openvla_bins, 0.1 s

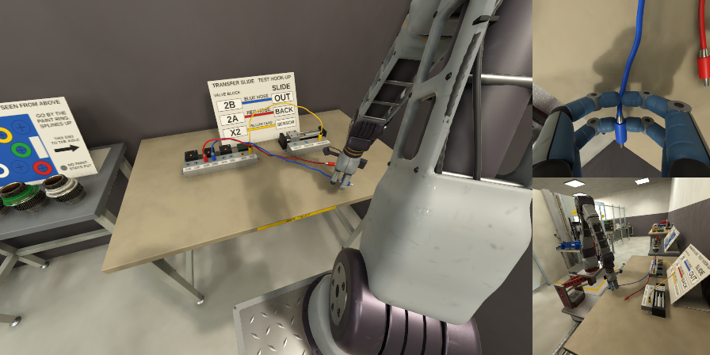R 274 19 684, -2 67 74, 46 -65 60, 0, tips 19 -8 128, 18 7 129, -18 11 127, -18 -14 128. Base. Head -17 46. Camera 532, 0 -70 -72

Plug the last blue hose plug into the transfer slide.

123 116 127 132 123 139 0 128 128 128 128 128 128 128 128 128 128 128 128 128 128 128 128 128
